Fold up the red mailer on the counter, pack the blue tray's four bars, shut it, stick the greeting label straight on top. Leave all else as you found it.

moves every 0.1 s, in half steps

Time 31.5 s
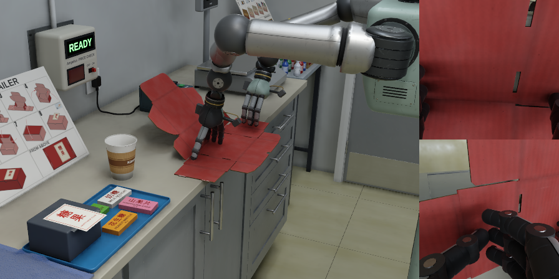C522 R544668703474589462470456416000t500491644i523502646m500506648r477502646e631575746 L502672656484598512458504409126t500575645i523426646m500426647r477426647e517569581

R570496501505498535500 Li500520506
R569500490507500535500e622506509 Li500520507
R569504476509500533500
R566508460511498533500
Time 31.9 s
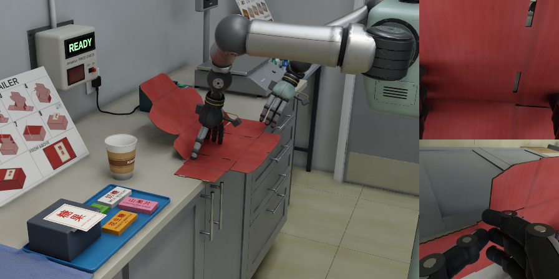C522 R559668701452581467482454413000t500491644i523502646m500506648r477502646e658577748 L502672656484598513458505409126t500575645i523426647m500426647r477426647e517569581

R566514442513500531500t500503499 Lt500496502i500520506
R561518431513500531500
R553524425513500529500 Li500520505
R541528429514502527500
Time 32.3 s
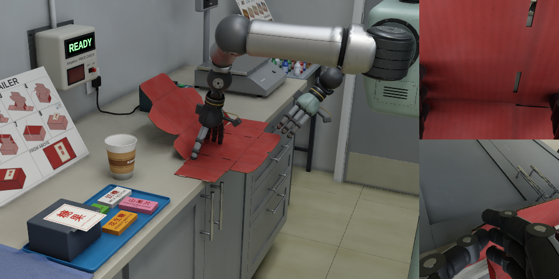C522 R571670689435572474492459409000t500491644i523502646m500506648r477502646e673582745 L502672657484598513458505409126t500575645i523426647m500426647r477426647e517569581

R520536438512502523500
R501544446510502519500 Li500519505
R486548453508502517500e441582488
R475544464507502513500
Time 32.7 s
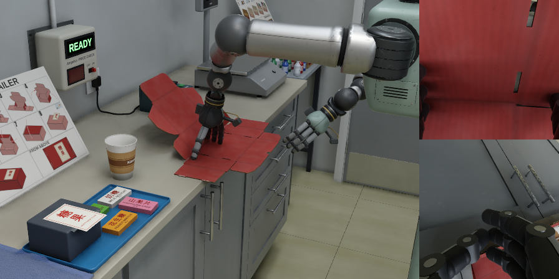C522 R573680675423562482496467406000t500492644i523502646m500506648r477502646e664596744 L502672657484598513458505409126t500576645i523427647m500426647r477426647e517569581

R468536475t500502499
R465526487502500504500
R469522491 Li500518505
R474518494
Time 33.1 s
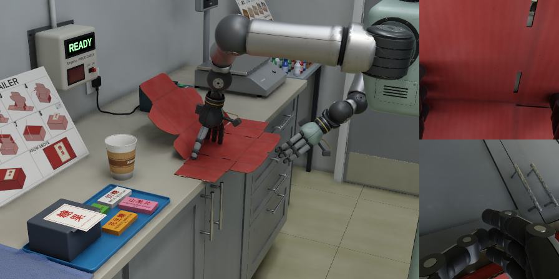C522 R567686672421559483497469405000t500491644i523502646m500506648r477502646e655605742 L502672657484598513458505409126t500576645i523427647m500426647r477426647e517569581

R484510497
hold
Lt500496501
hold
R500494498 Li500518505
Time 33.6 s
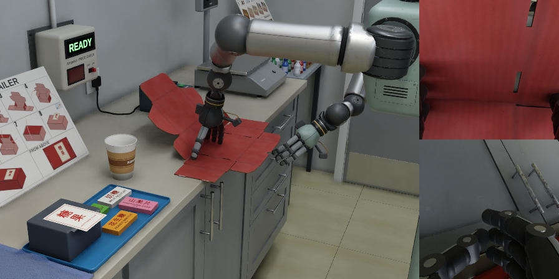C522 R565688671421559483497469405000t500491644i523502646m500506648r477502646e653606741 L502672657484598513458505409126t500575645i523426647m500426647r477426647e517569581

R498480498
R496468500
R494460503 Li500518505
R489456505
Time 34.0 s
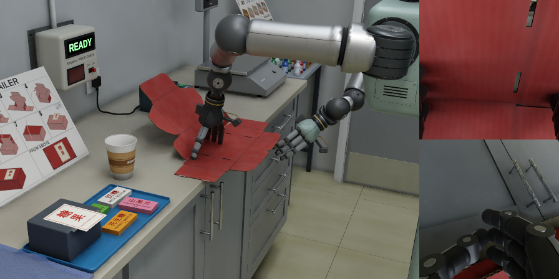C522 R564682671421559483497469405000t500491644i523502646m500506648r477503646e655603742 L502672657484598513458505409126t500575645i523426647m500426647r477426647e517569581

R481454506 Lt500497502
R473454510t500503499
R469454511
R464456515
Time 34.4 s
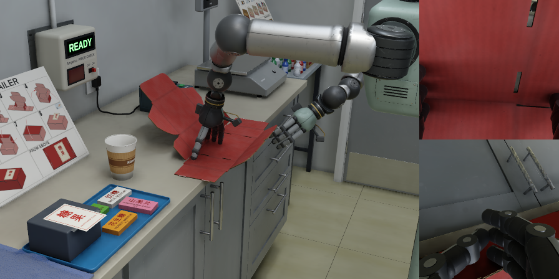C522 R560672673421559483497469405000t500492644i523502646m500506648r477503646e656597744 L502672657484598513458505409126t500576645i523427647m500426647r477426647e517569581

R458462516e483470508
R454470518t500502499
R450476519
R448482517498502496500 Li500517505
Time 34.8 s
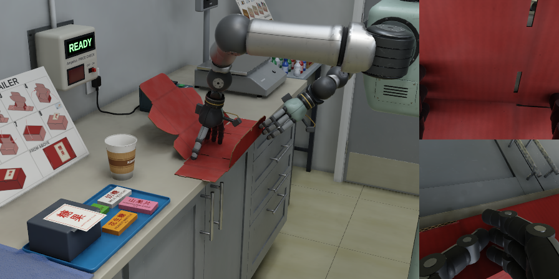C522 R552666677421559483497469405000t500492644i523502646m500506648r477503646e653592746 L502672657484598513459505409126t500576645i523426647m500426647r477426647e517569581

R444486517495502486500
R444490517492502479500
R450496517492504475500
R464502515496506476500
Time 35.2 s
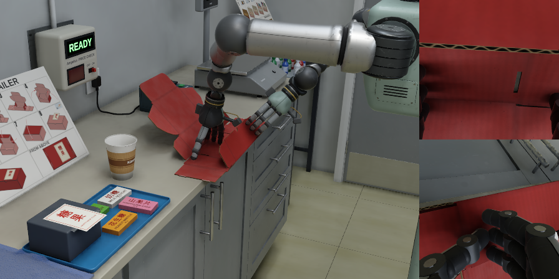C522 R542665680430569481492465407000t500492644i523502646m500506648r477502646e642587746 L502672657484598513459505409126t500576645i523426647m500426647r477426647e517569581

R481502508500504484500t500503499m500496498r500499500e458478498 Lt500497501
Rt500510495i500496498m500491496r500495498
R496502502t500518491i500492496m500487494r500491496
Rt500519489i500491495m500486493r500490495
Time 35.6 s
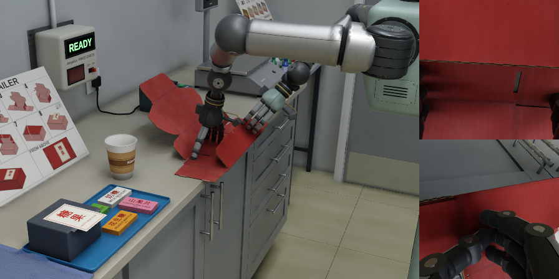C522 R540665681434573481488465407000t500495643i523499644m500507648r477500645e637584746 L502672657484598512459505409126t500575645i523426646m500426647r477426647e517569582

Rt500517490i500494497r500492496 Lt500497501i500517506
Rt500515491
hold
Rr500498499
hold
Rt500510494i500502501m500486494r500499500 Li500517505
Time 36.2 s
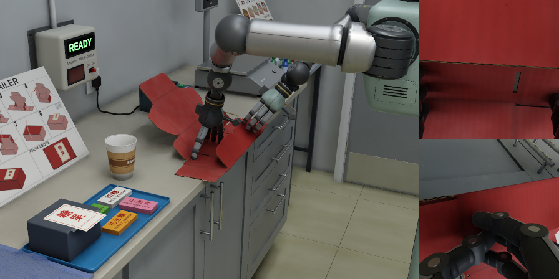C522 R540665681434573482488466407000t500498642i523493641m500509648r477495642e637584746 L502672657484598512459505409126t500575645i523426647m500426647r477426647e517569581

Rt500504498i500505503m500490496r500503502 Lt500498501
Rt500498500i500508504m500493497r500506503
R506500497498500500500t500495501i500508504m500495498r500507503
R531498487496496504500
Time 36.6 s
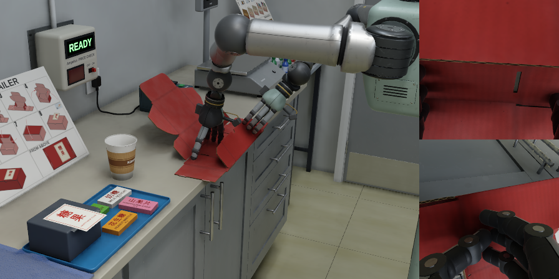C522 R541665681434573481488465407000t500493643i523501645m500508647r477499644e638584746 L502672657484598513459505409126t500576645i523426647m500426647r477426647e517569581

R556498479495492508500r500504502
R566506482495492510500i500501500
R565514494493494507500t500501500
R560514522492494503500
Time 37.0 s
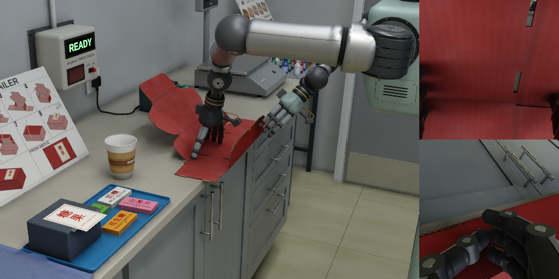C522 R555666679431568474495460409000t500492644i523502646m500507647r477502646e653586747 L502672657484598513459505409126t500576645i523426647m500426647r477426647e517569581

R550514545488492499500
R532516561482490494500m500497499
R512518563479488490500 Li500516504
R487512551477490486500
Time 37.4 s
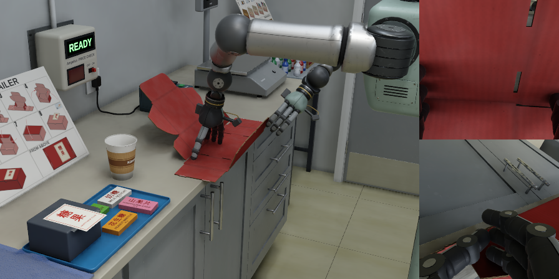C522 R561670692437567460499448414000t500492644i523502646m500507647r477502646e666582746 L502672657484598513459505409126t500576645i523426647m500426647r477426647e517569581

R467506535476492480500
R454500520476492478500m500496499e431494508 Lt500498501
R451498513476494476500t500502500e425498505
R453498508479496472500e424502501 Li500516505
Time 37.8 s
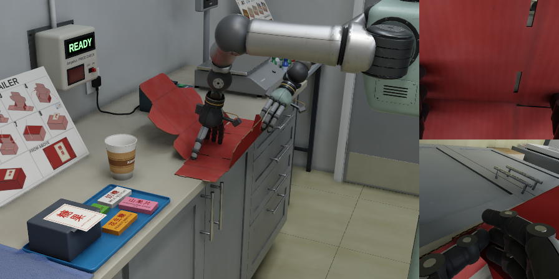C522 R552670696451568445493434425000t500492644i523502646m500506648r477502646e655582748 L502672657484598513459505409126t500576645i523426646m500426647r477426647e517569581

R458500500483498470500e418502498
R456498496487498471500
R457498490491500471500
R453496484499502472500
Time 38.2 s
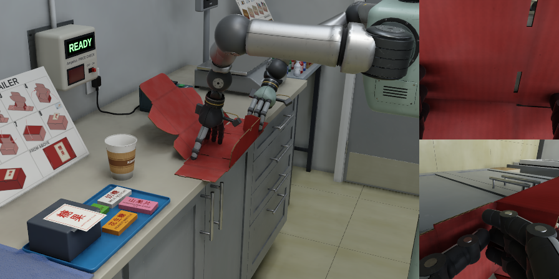C522 R544670695467571438478430432000t500492644i523502646m500507648r477502646e638582747 L502672657484598513459505409126t500576645i523426646m500426647r477426647e517569581

R456496476506502474500
R460496472516500479500 Li500516506
R471498471526500482500 Lt500498500
R475496472532500485500 Li500516506
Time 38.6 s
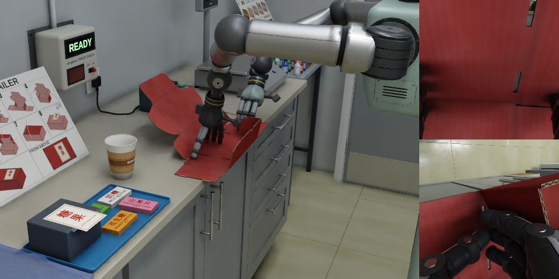C522 R536670690479583449468444423000t500492644i523501645m500506648r477502646e621579742 L502672657484598512459505409126t500576645i523426647m500426647r477426647e517569581

R479496468534500485500
R483498464534500485500
R487500463533500487500 Lt500498501i500516505
R491500463531500489500
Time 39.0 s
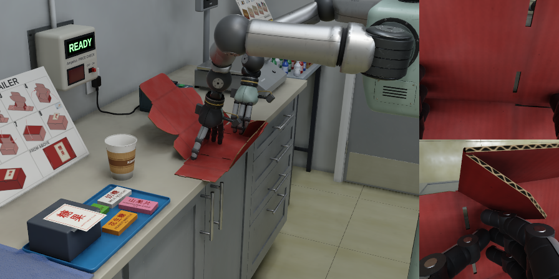C522 R533669683488595470464468413000t500492644i523501645m500506648r477502646e606573735 L502672657484598513459505409126t500576644i523426647m500426647r477426647e517569581

R498500462525500490500
R505498464517500494500e459486470
R511500473e480490482
R507500487
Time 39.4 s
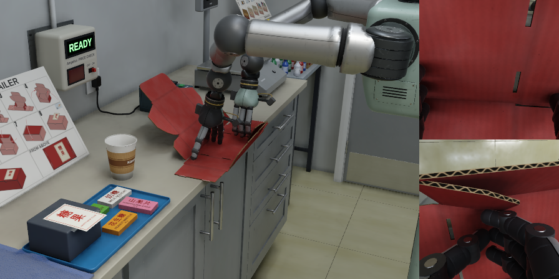C522 R534669677492598480462479410000t500492644i523501645m500506648r477502646e597570729 L502672657484598512459505409126t500575645i523426647m500426647r477426647e517569581

Rt500501499 Lt500498501i500516504
hold
hold
Lt500498502
hold
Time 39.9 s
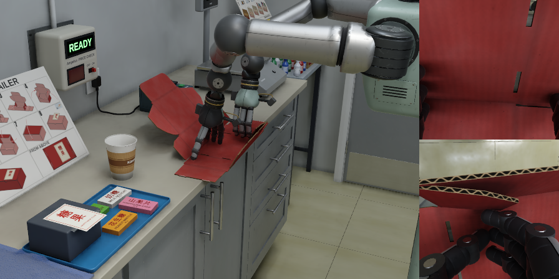C522 R534669677492598480463478410000t500492644i523501645m500506648r477502646e597570729 L502672657484598512459505409126t500576645i523426646m500426647r477426647e517569581

Li500516505
R500502500
hold
Lt500498500
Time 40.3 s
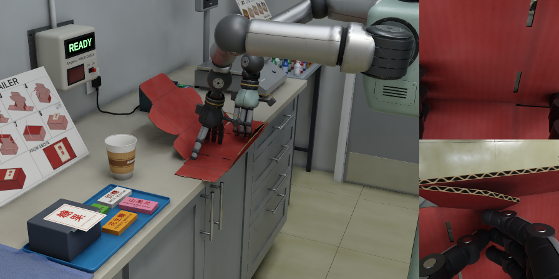C522 R534670677492598480463478410000t500492644i523501645m500506648r477502646e597570729 L502672657484598512459505409126t500575646i523426646m500426647r477426647e517569581

hold
Rt500502499 Li500514504m500501500r500501500
R487496507t500499500i500504501m500499499r500503501 Lt500496500i500509502m500504500r500504500
R472488517502500498500t500493501i500510501m500507499r500511501 Lt500495500i500507501m500505500r500505500
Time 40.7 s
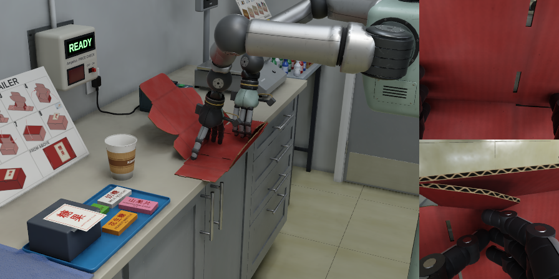C522 R533669678492598480462478410000t500492644i523502646m500506648r477503646e597570729 L502672657483598512459504409126t500575645i523425646m500428647r477428647e517569582

R472470517504500498500t500486501i500518501m500510499r500518501 Lt500494500m500505500r500505500
R481448514506500499500t500486500m500513499r500517500 Lt500494501i500510502m500505500r500504500
R487436513508500499500t500490500i500513500m500511500r500511500 L507506493t500493501i500511503m500504500r500505500
R489432515510500499500i500506500 L511484491t500492502i500512503m500504500r500506500
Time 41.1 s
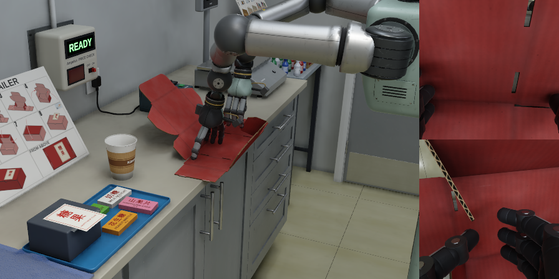C522 R528660682493598484462483409022t500479645i523519646m500519646r477520646e595564727 L502672656483598511459503409121t500573644i523424644m500434647r477433647e518569582

R483444527514502501500 L513462485498500502500i500512503m500504500r500505500
R478460538518502504500 L512448479504502498500t500496501i500509502m500504500r500505500
R473476550522502506500e486470481 L509450465513502493500t500497500i500506501m500504500r500505500
R467488557525500508500 L507456450519502488500t500497500i500505500m500504500r500505500
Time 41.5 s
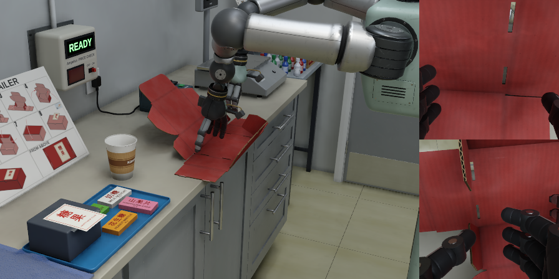C522 R524651689491599494462491408028t500477645i523522646m500522647r477522647e593556724 L504664653484598513458505409111t500567645i523437647m500439647r477439647e515563573

R474496544518500506500 L502460440524502484500t500497500i500504500m500504500r500505500
R490500517508500503500 L500462436528504483500t500496500i500504500m500504500r500505500e497500365
L502460436530504481500t500496500i500505500m500504500r500505500e509500366
L506462436528504481500t500495500m500504500r500505500e518508375
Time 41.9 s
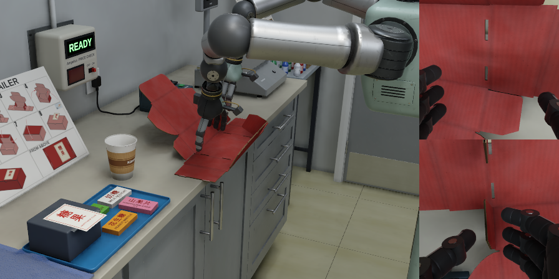C522 R519650697488599505462500408028t500477645i523522646m500522647r477522647e592555722 L503655640496595532458527413102t500563645i523442647m500444647r477445646e515562543

R504498498 L504474454519502486500t500496500i500505500m500504500r500505500
L502488482t500496500i500505500m500505500r500506500
L502498500502500498500t500496499i500505500m500505500r500506500
Lt500495499i500505500m500505500r500506500
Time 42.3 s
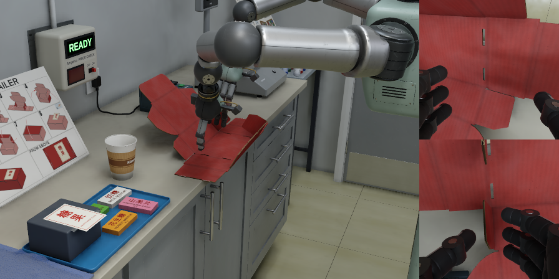C522 R519650696487599505462500408028t500477645i523522646m500522647r477522647e592555722 L504650632504590543459540418090t500558645i523449647m500449647r477452646e517564531

Lt500495500i500505500m500505500r500505500
Lt500495500i500505500m500505500r500505500
Lt500495500i500505500m500505500r500505500
R506496499 Lt500495500i500505500m500505500r500505500
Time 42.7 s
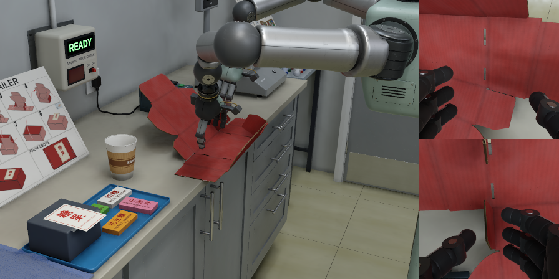C522 R519650697487599505462500408028t500477645i523522646m500522647r477522647e592555722 L504650633504590543460541418081t500553645i523454647m500455647r477458646e517564531

R506498499 Lt500495500i500505500m500505500r500505500
Lt500495500i500505500m500505500r500505500
Lt500495500i500505500m500505500r500505500
Lt500495500i500505500m500505500r500505500
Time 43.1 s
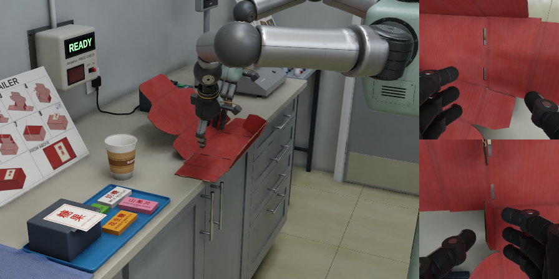C522 R520650696487599505462500408028t500477645i523522646m500522647r477522647e592555723 L504650633504590543460541418070t500548645i523460647m500460647r477463646e517564531

Lt500495500i500505500m500505500r500505500
Lt500495500i500505500m500505500r500505500
Lt500495500i500505500m500505500r500505500
Lt500495500i500505500m500505500r500505500
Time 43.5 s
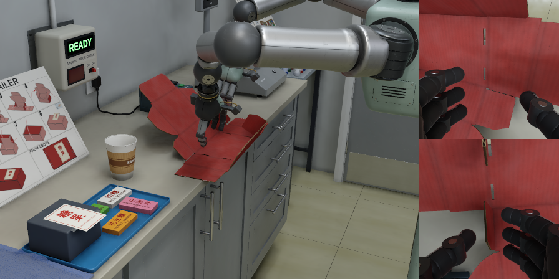C522 R520650696487599505462500408028t500477645i523522646m500522647r477522647e592555723 L504650633504590543460541418059t500543645i523465647m500466647r477469646e517564531

Lt500495500i500505500m500505500r500505500
Lt500495500i500505500m500505500r500505500
Lt500495500i500505500m500505500r500505500
Lt500495500i500505500m500505500r500505500
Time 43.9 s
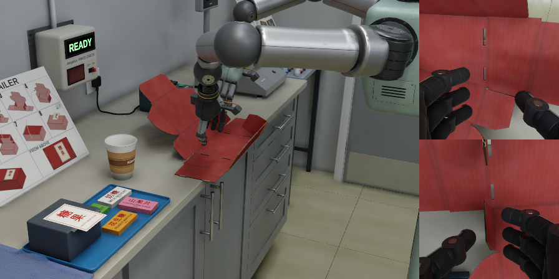C522 R520650696487599505462500408028t500477645i523522646m500522647r477522647e592555723 L504650633504590543460541418046t500537645i523472647m500472647r477476646e517564531

Lt500495500i500505500m500505500r500505500
Lt500495500i500505500m500505500r500505500
Lt500495500i500505500m500505500r500505500
Lt500495500i500505500m500505500r500505500
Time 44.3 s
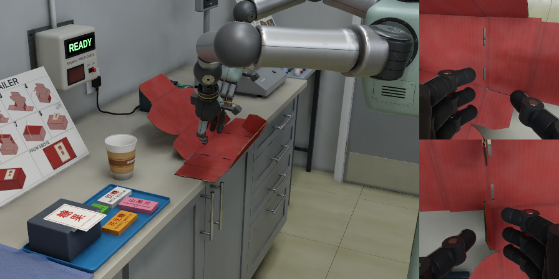C522 R520650696487599505462500408028t500477645i523522646m500522647r477522647e592555723 L504650633504590543460541418037t500532645i523477647m500478647r477481646e517564531

Lt500495500i500505500m500505500r500505500
Lt500495500i500505500m500505500r500505500
Lt500495500i500505500m500505500r500505500
Lt500495500i500505500m500505500r500505500
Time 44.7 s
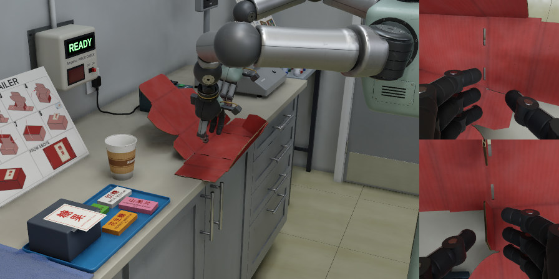C522 R520650696487599505462500408028t500477645i523522646m500522647r477522647e592555723 L504650633504590543460541418024t500526645i523484647m500484647r477487647e517564531

Lt500495500i500505500m500506500r500505500
Lt500495500i500505500m500506500r500505500
Lt500495500i500505500m500506500r500505500
Lt500495500i500506500m500506500r500504500
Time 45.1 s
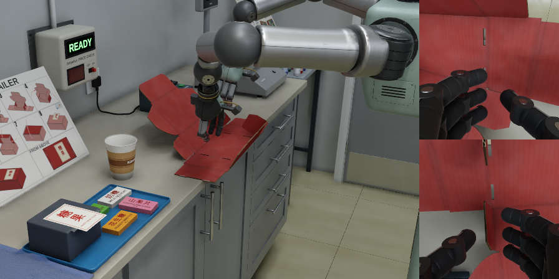C522 R520650696487599505462500408028t500477645i523522646m500522647r477522647e592555723 L504650633504590543460541418013t500521645i523489647m500490647r477492647e517564531

Lt500495500i500506500m500505500r500503500
Lt500495500i500505500
Lt500495500
R500516504 Lt500495500
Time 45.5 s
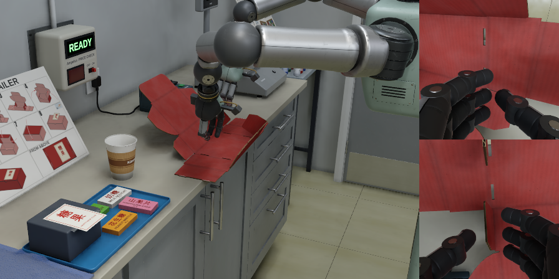C522 R520650696487599505462500408028t500477645i523522646m500522647r477522647e592555723 L504650633504590543460541418003t500516645i523495647m500495647r477496647e517564531

R497540508 Lt500495500
R495550508 Lt500495500
R495546506 Lt500495500
R498542504500500500500 Lt500494500
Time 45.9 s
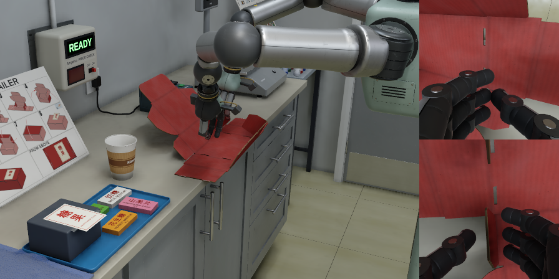C522 R518660698488599505462500408028t500477645i523522646m500522647r477522647e590561722 L504650633504590543460541418000t500510645i523496647m500495647r477496647e517564531

R498538502 Lt500493497i500504499m500505498r500504499
R500524500 Lt500495498i500502499m500504498r500502499
Lt500498498i500501499m500503498
Lr500499500
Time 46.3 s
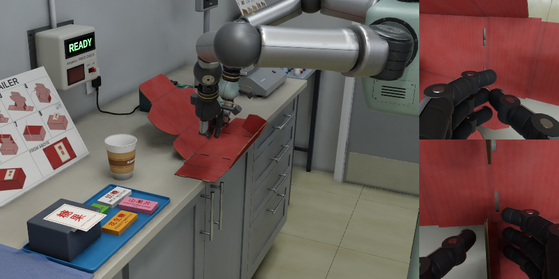C522 R518666698488599505462500408028t500477645i523522646m500522647r477522647e589564721 L504650633504590543460541418000t500508645i523498646m500494648r477498646e517564531

Lt500497498m500504498r500499500
Lt500497499m500504499
hold
hold
R502498500
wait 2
Rt500504500i500506500m500494500r500507500
Rt500512500i500512502m500488496r500509500
Rt500512500i500513502m500488496r500509500
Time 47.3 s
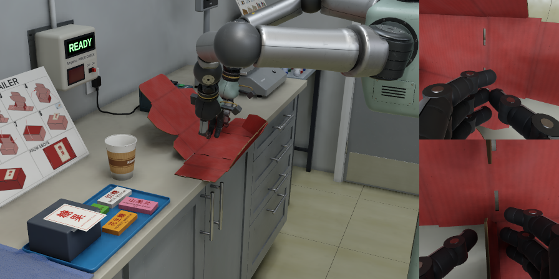C522 R518665698488599505462500408019t500480645i523527647m500517646r477527647e589564721 L504650633504590543460541418000t500508645i523498646m500494647r477497646e517564531

Rt500513499i500513501m500488495r500510500
Ri500513501m500488495r500508500 Lm500503498
Rt500506499i500512500m500489495
Rt500507498i500511499m500489494 Lt500498499
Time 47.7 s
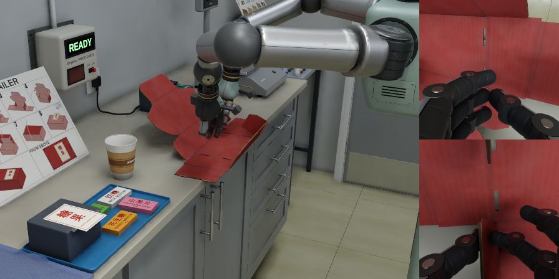C522 R518665698488599505462500408000t500490645i523543649m500507642r477537647e589564721 L504650633504590543460541418000t500508645i523498646m500494647r477497646e517564531

Rt500511496i500510498m500489494
Rt500514494i500508498
Rt500515493
Rt500516492
